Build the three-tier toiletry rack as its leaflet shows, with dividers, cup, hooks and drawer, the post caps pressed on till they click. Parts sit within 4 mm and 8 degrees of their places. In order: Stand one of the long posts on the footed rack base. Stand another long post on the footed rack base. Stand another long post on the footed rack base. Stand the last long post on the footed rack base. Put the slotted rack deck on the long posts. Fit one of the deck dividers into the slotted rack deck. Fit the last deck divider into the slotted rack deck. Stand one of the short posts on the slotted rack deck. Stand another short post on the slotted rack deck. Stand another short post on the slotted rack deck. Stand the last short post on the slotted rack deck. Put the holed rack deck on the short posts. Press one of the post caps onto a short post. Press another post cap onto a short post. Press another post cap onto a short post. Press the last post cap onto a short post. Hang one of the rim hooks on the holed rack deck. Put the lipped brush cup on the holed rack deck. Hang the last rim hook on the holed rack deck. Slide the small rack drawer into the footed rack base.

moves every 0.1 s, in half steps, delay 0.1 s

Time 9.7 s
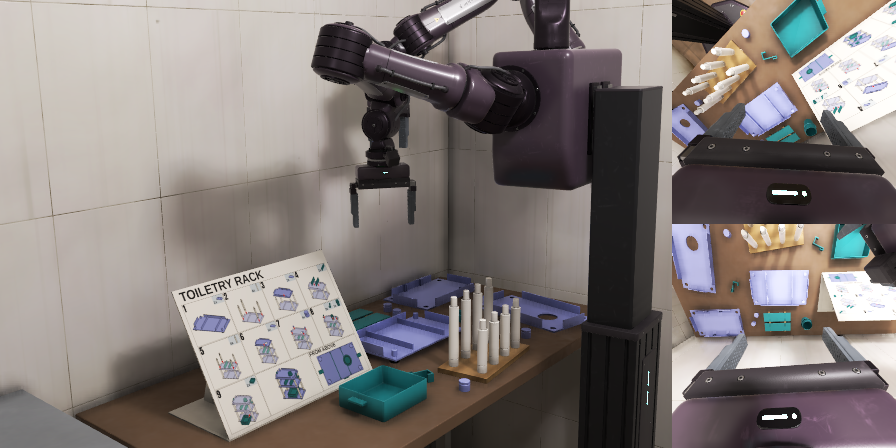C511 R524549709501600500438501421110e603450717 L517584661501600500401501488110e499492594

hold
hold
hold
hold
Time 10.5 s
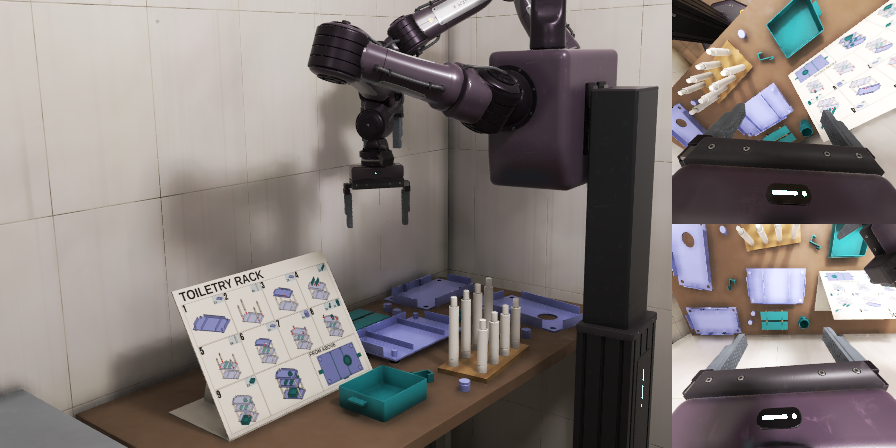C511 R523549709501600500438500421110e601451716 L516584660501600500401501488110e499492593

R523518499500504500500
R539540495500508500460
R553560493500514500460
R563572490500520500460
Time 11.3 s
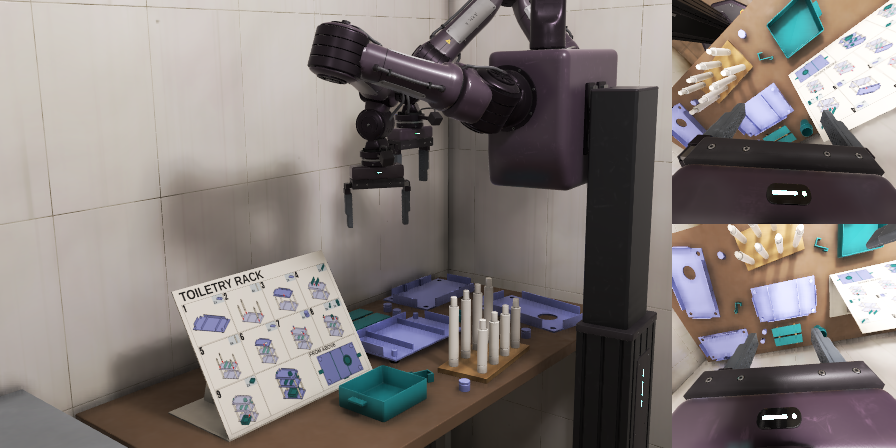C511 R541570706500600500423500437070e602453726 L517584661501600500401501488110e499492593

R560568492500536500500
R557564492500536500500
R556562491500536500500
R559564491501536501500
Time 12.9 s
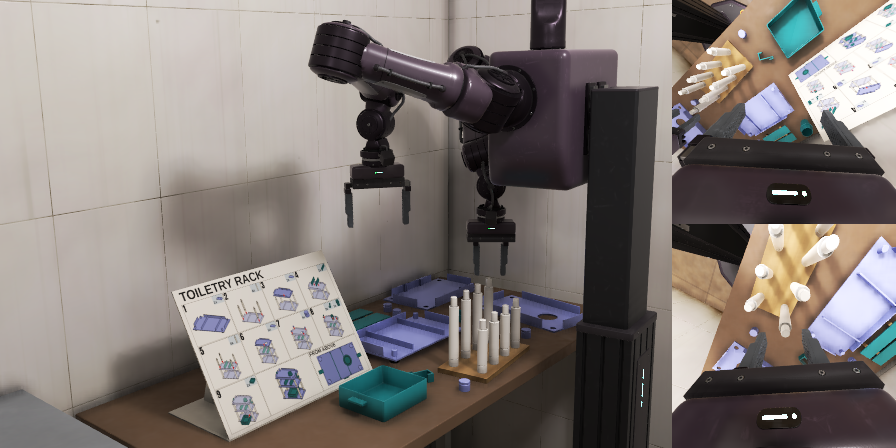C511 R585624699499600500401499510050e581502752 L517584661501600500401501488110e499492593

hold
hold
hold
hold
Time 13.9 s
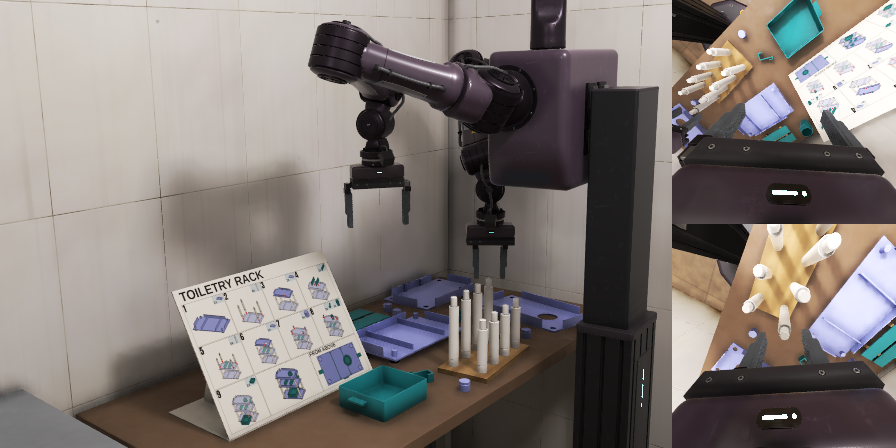C511 R585627699500600500401500510050e582505753 L517584660501600500401501488110e499492593

R503558500e523582525
R503552500e524572521
R503540500e523556514
R503522500e517534507
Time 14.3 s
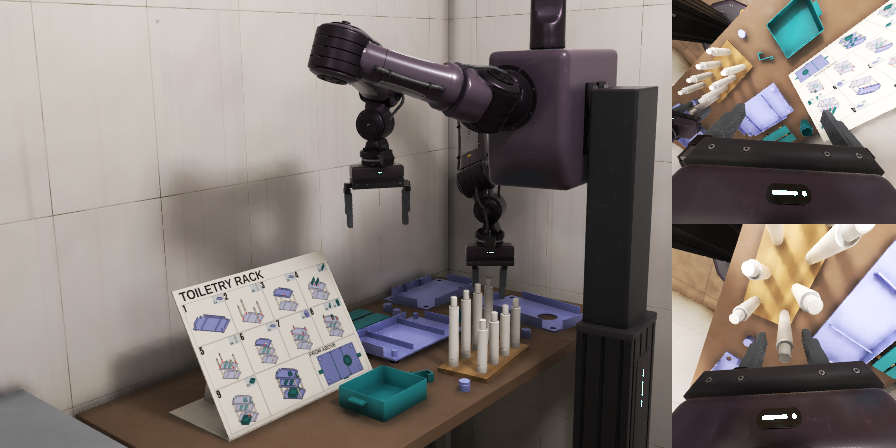C511 R585639699500600500401500510050e585522758 L517584661501600500401501488110e499493593

Re508512503
R501500499500500500500
R501498499500500500460
R503498500500500500460
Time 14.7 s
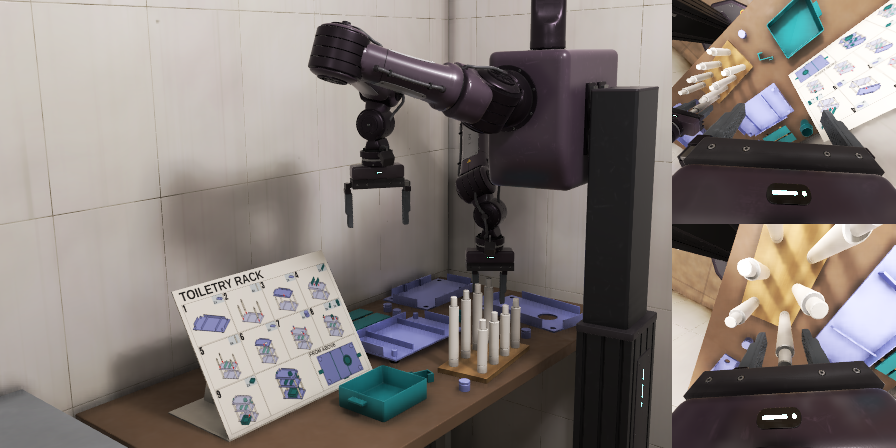C511 R585641699500600500401500510050e587526759 L517584661501600500401501488110e499493593

R503500500500500500460
R503500500
R503500500500500500463
hold
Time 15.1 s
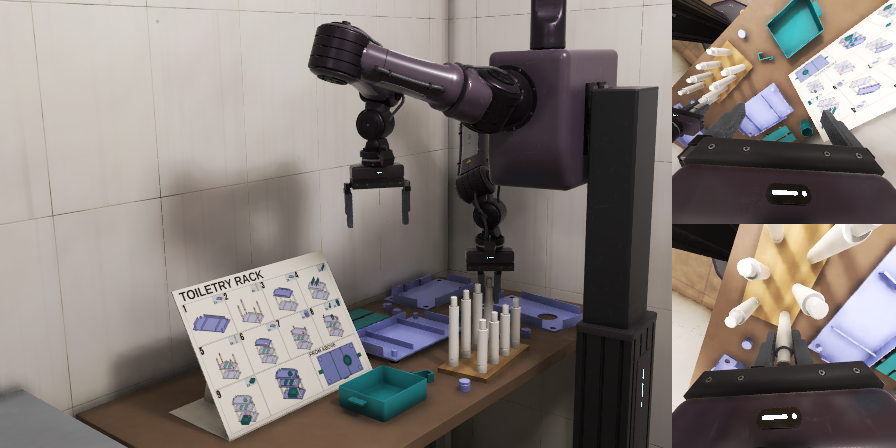C511 R585641699500600500401500510021e587526759 L517584661501600500401501488110e499493593

hold
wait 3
R503478500e513496512
R501456501e523490520
R489452515500502500500e524474524
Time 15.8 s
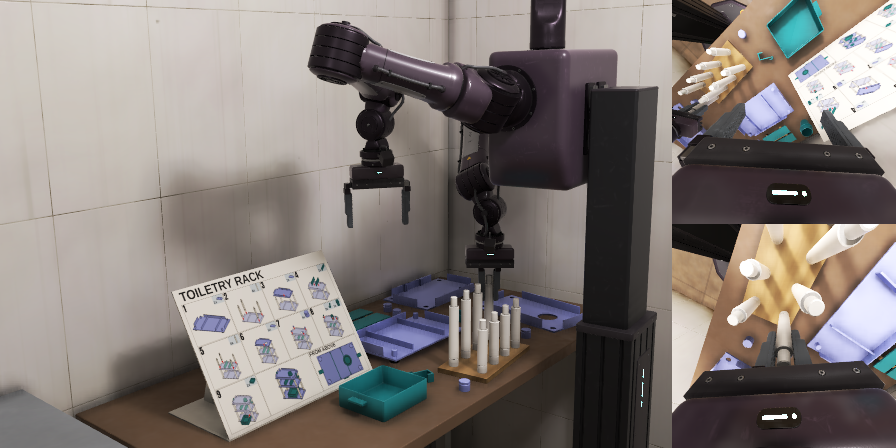C511 R585638699500600500401500510021e589526760 L517584661501600500401501488110e499493593

R474456531500506500500
R456464553500510500500
R441476569500514500500
R433484575500520500500
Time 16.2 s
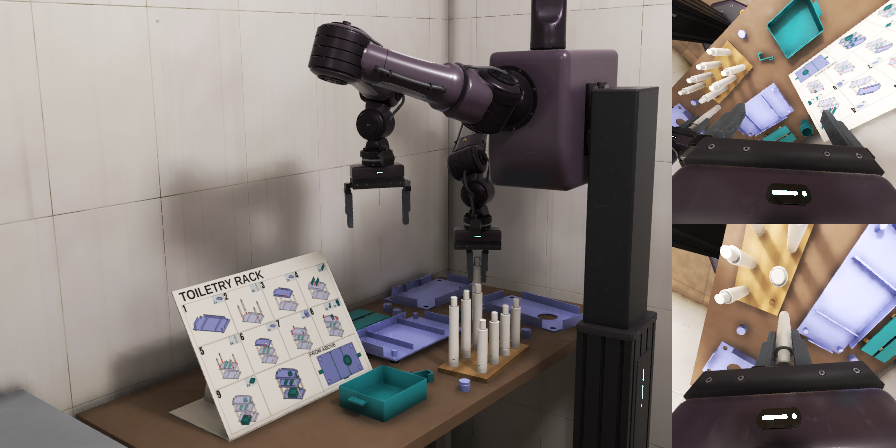C511 R575629710500600500402500518020e597517767 L517584661501600500401501488110e499493593

R430488578500524500500
R432490580500526500500
R432494580500526503500
R432498580500522503500
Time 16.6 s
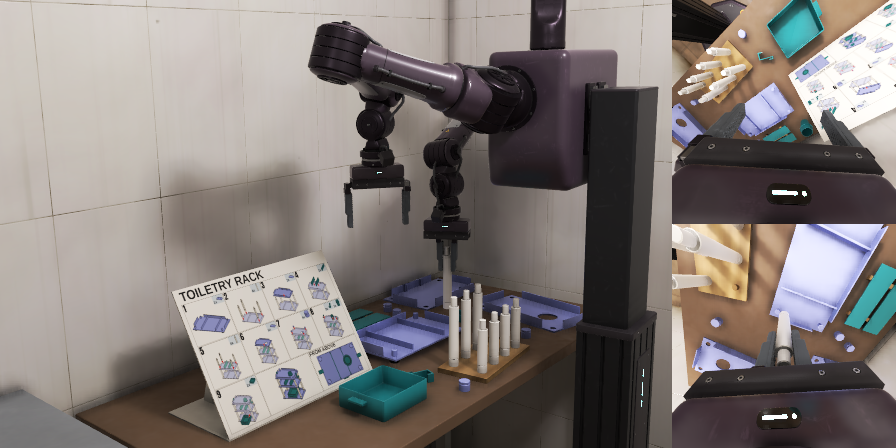C511 R559627727500600499407500536020e602513770 L517584661501600500401501488110e499493593

R435504577501518501500
R442514565501514501500
R455524548500508500500e485530492 Le498500504
R476532527500504500500e489540494
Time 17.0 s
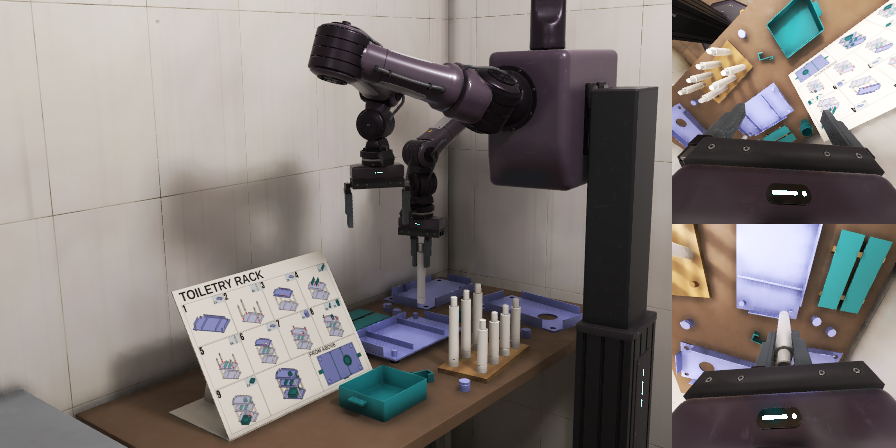C511 R546630742500600499411501546020e600517769 L517584661501600500401501488110e499493593

R497534508e492530494
R503522500
hold
L501500499
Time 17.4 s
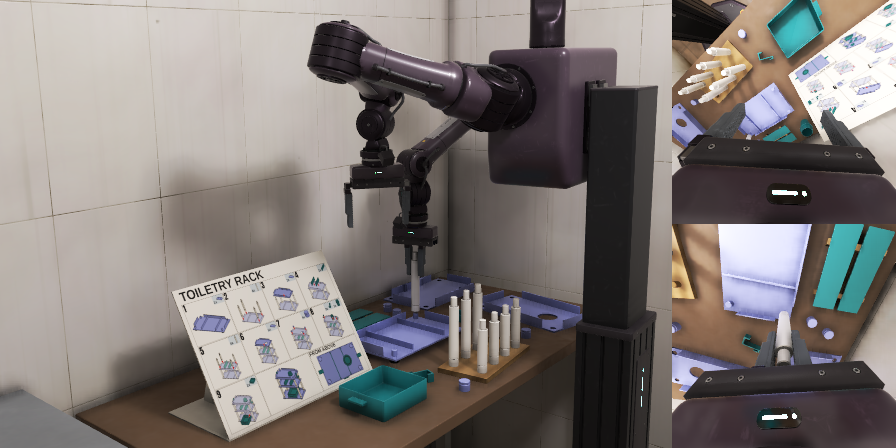C511 R545635743500600499412500547021e600521768 L517584661501600500401501488110e499492593

hold
hold
R503498500
hold
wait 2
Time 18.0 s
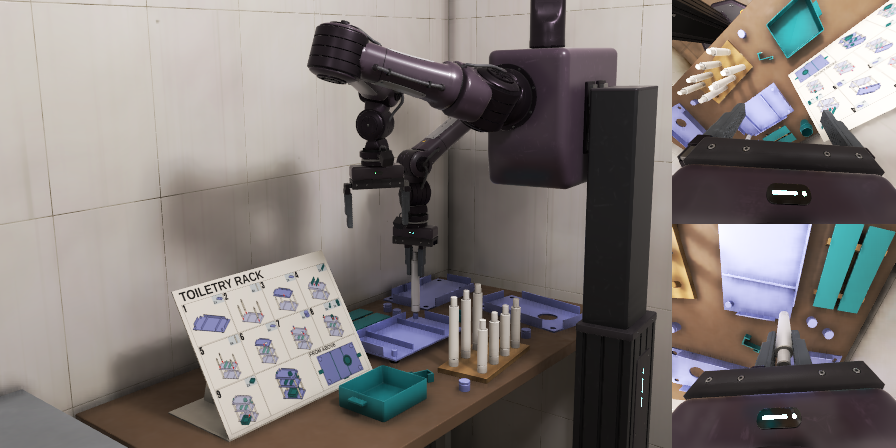C511 R545635743500600499412500547020e600520768 L517584661501600500401501488110e499493593

R501498499
R501502499
R501506499
R501508499
R503508500
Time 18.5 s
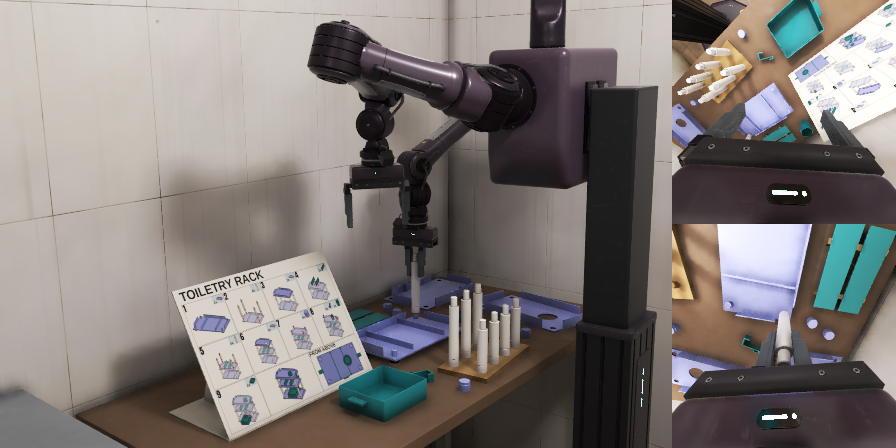C511 R545636743500600499412500547020e599521768 L517584661501600500401501488110e499493593

R504508499
R503510497
R501510499
R503508500
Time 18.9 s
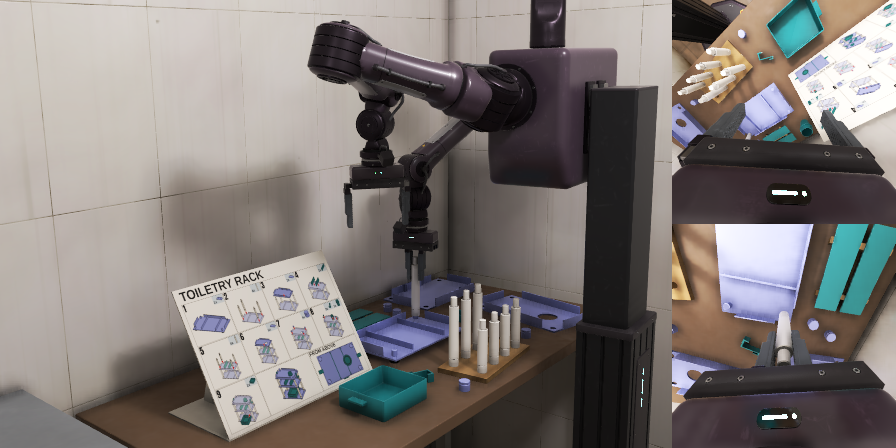C511 R545639743500600499412500547020e599523767 L517584661501600500401501488110e499493593

R503508500
R503508500
R501506499
hold
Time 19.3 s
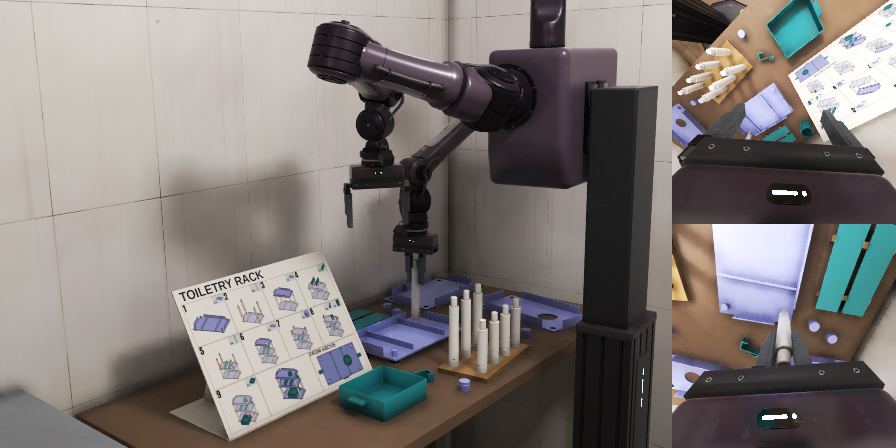C511 R545640743500600499412500547020e598524767 L517584661501600500401501488110e499493593

R503498500
hold
hold
hold
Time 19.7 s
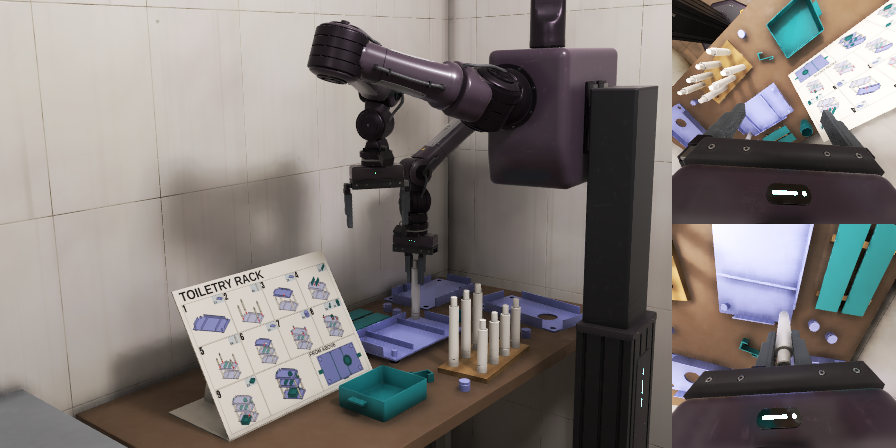C511 R545640743500600499412500547020e598524767 L517584661501600500401501488110e499493593

hold
hold
R501498499500500500519
hold
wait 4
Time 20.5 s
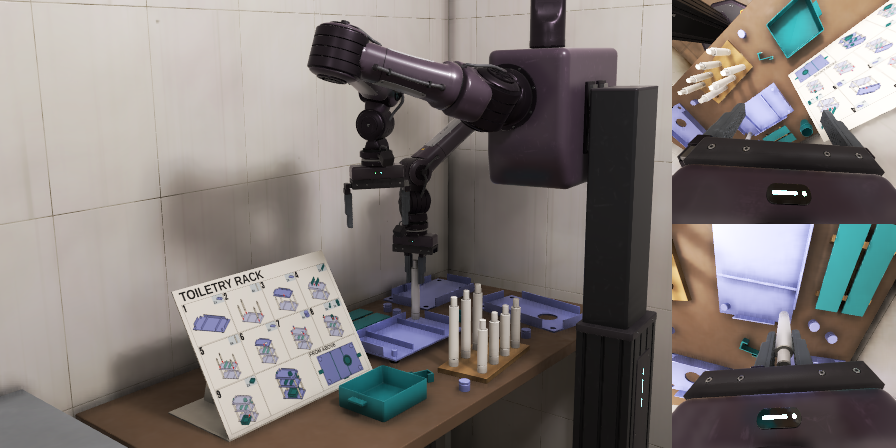C511 R545640743500600499412500547036e598524767 L517584661501600500401501488110e499493593

R503494500
R503476500
R503454500
R503434500
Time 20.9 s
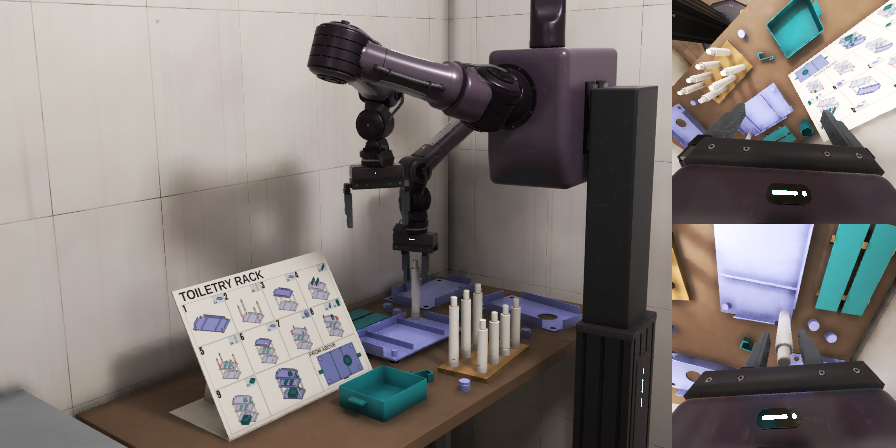C511 R545637743500600499412500547039e600521768 L517584661501600500401501488110e499493593

R504426496
R512436481
R522452462500500500510
R535468440500498500500
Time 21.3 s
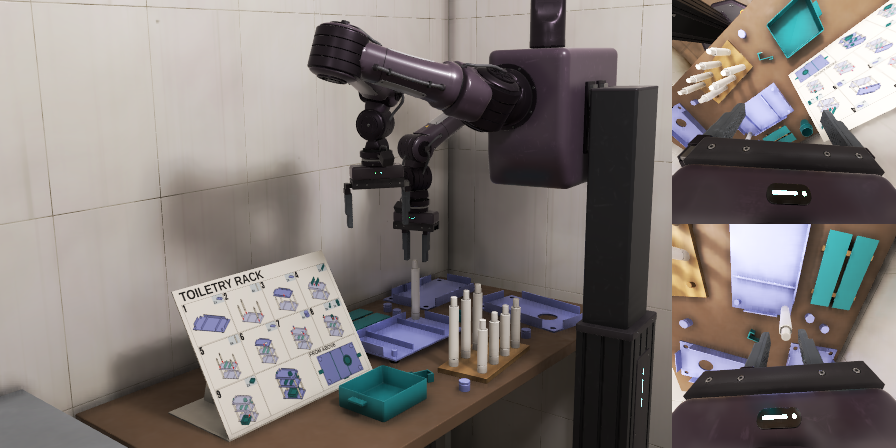C511 R547622740500600499412500547039e603513770 L517584661501600500401501488110e499493593

R544480420500496500500
R552488411501494499500
R554492407501492499500
R552494405500492500500
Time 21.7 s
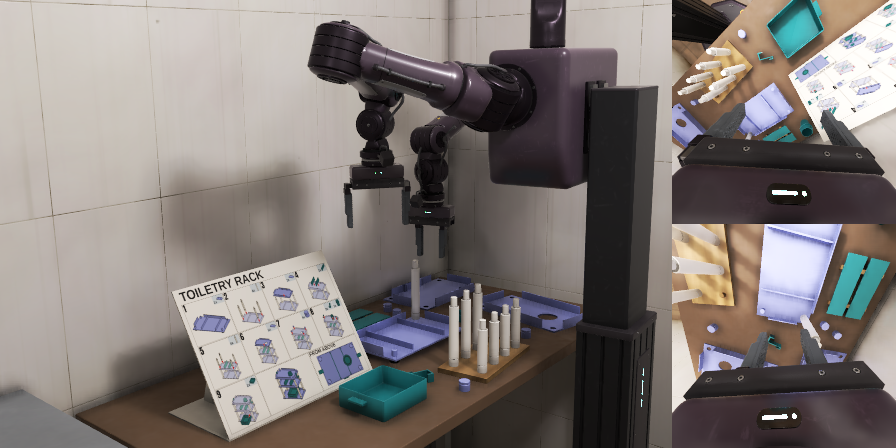C511 R556618723500600500410500543049e600514769 L517584661501600500401501488110e499493593

R551498407500492500500e457512476
R552502408499492499500e452514470
R552504408499494499500e448522463
R551510412500496500500e445526456
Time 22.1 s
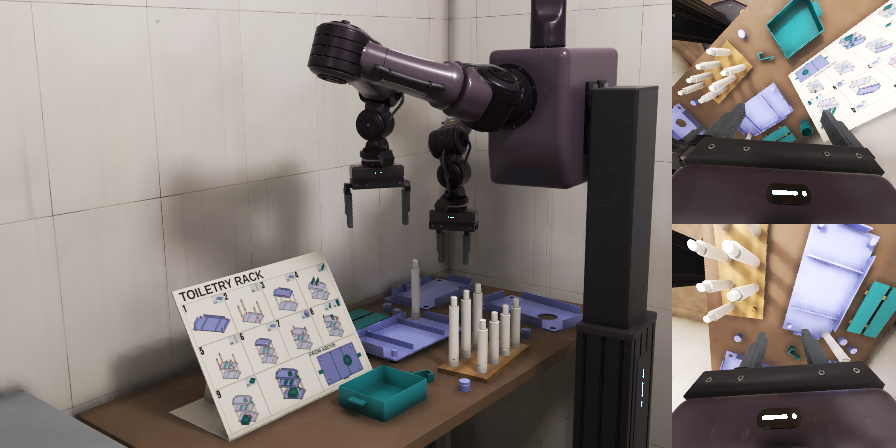C511 R567618702500600500408500538049e590517762 L517584661501600500401501488110e499493593

R546516422500496500500
R532522445
R519524470
R509514489
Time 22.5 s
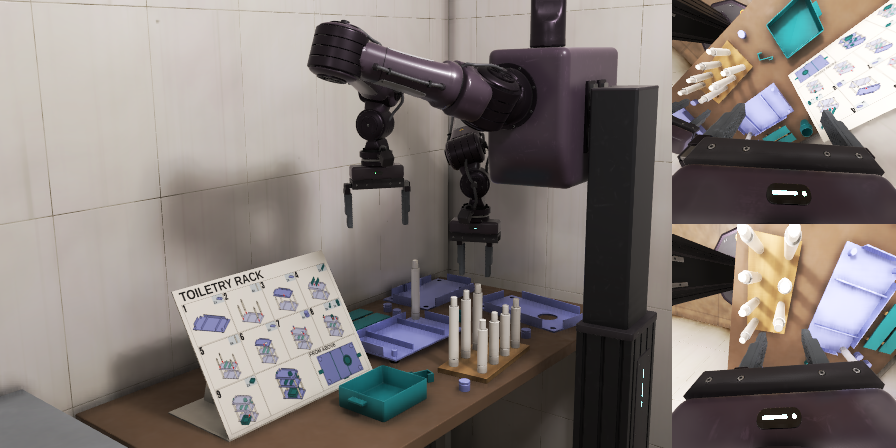C511 R575622688500600500407500536049e582522754 L517584660501600500401501488110e499492593

hold
hold
hold
hold
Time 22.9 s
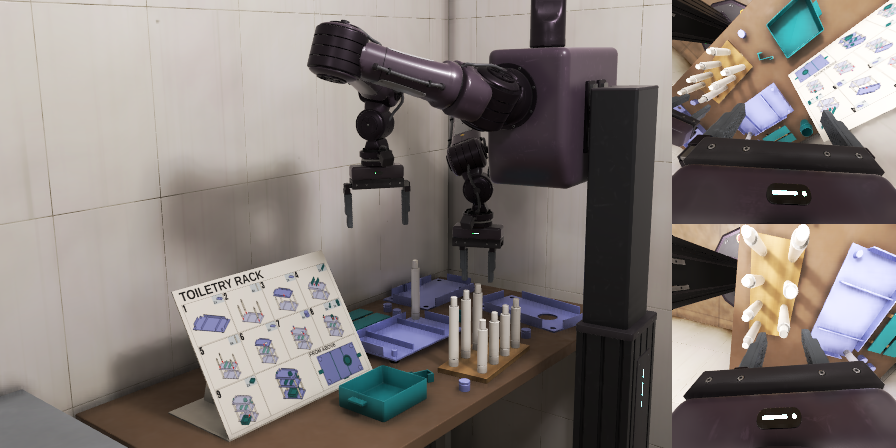C511 R576624686500600500407500536049e581524753 L517584661501600500401501488110e499492593

R503522500
R504546502501498501500
R505556503
R504558502
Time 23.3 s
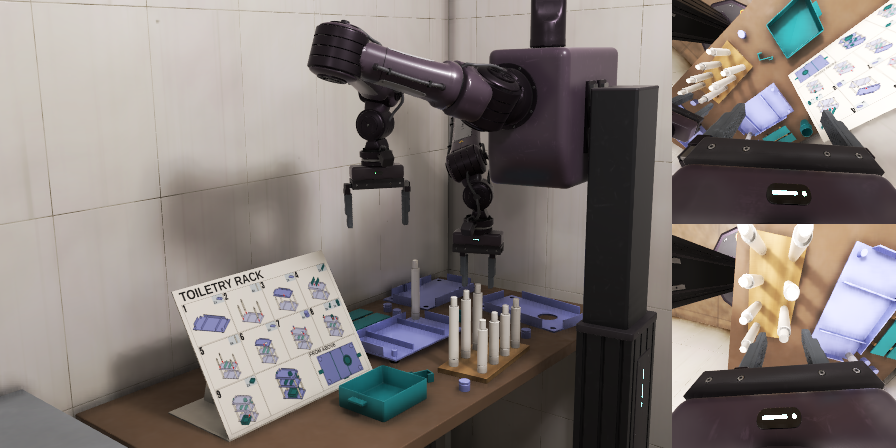C511 R576630686500600500406500535049e581529752 L517584661501600500401501488110e499492593

R503552500
R501540499
R503522500
R503506500
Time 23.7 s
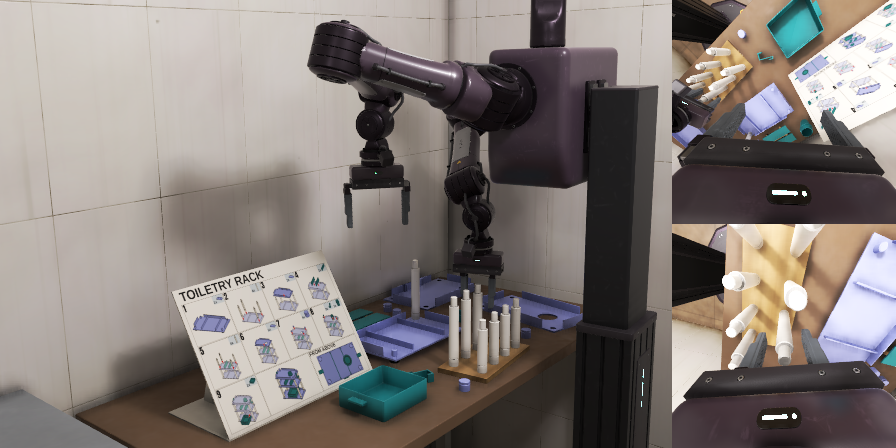C511 R576641686500600500406500535049e582535750 L517584661501600500401501488110e499492593

hold
R501498501500500500460
R503498500500500500460
R503498500500500500460
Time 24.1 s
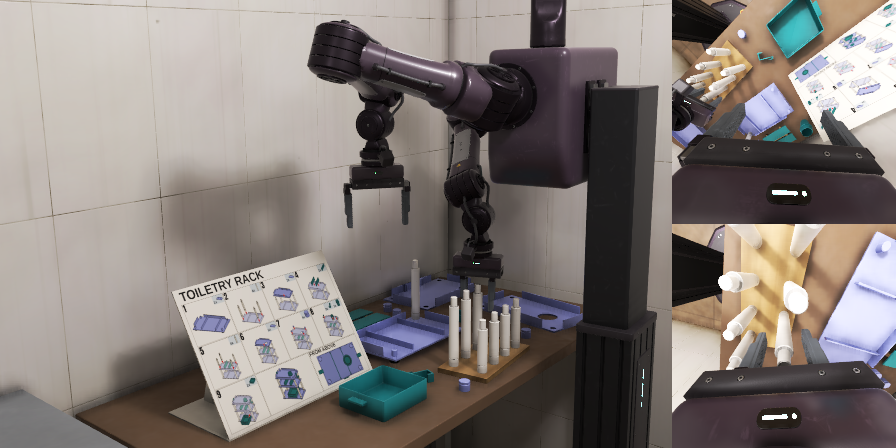C511 R576641687500600500406500535048e582535751 L517584661501600500401501488110e499492593

R503500500500500500460
R503500500500500500466
hold
hold
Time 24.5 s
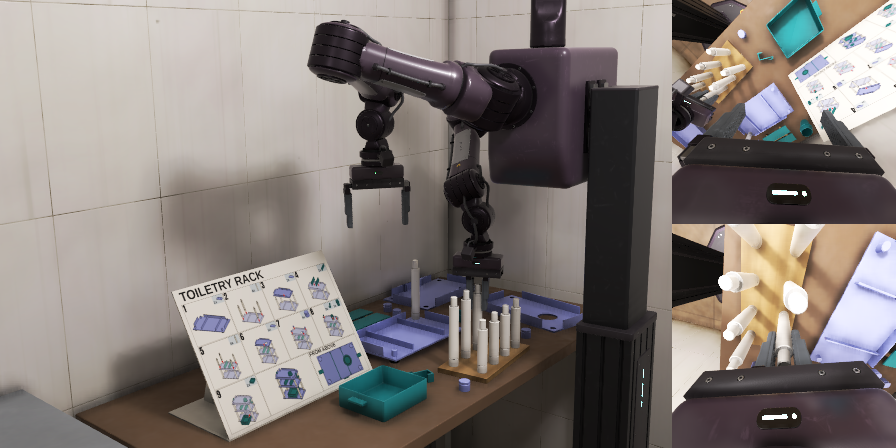C511 R576641687500600500406500535021e582535750 L517584661501600500401501488110e499492593

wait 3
R503478500
R503456503
R499446520500502500500
R492448542500504500500
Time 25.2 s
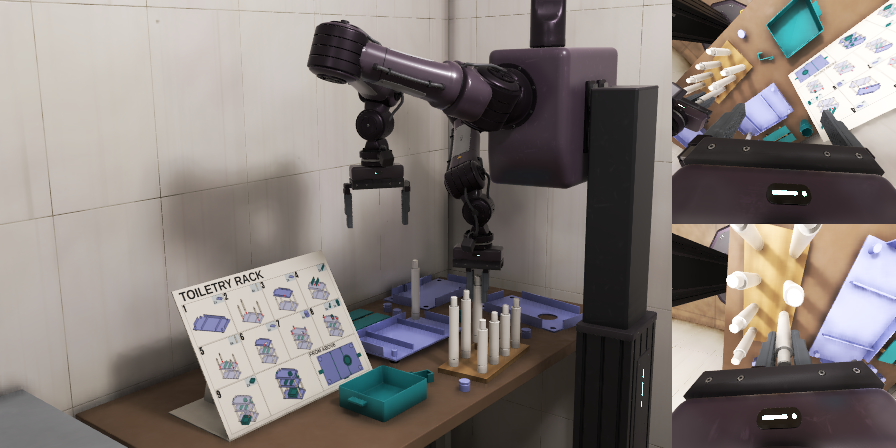C511 R576633688500600500407500536021e583530753 L517584660501600500401501488110e499492593

R485460570500508500500
R480474592500510500500
R478484602500512500500
R477494601500512500500
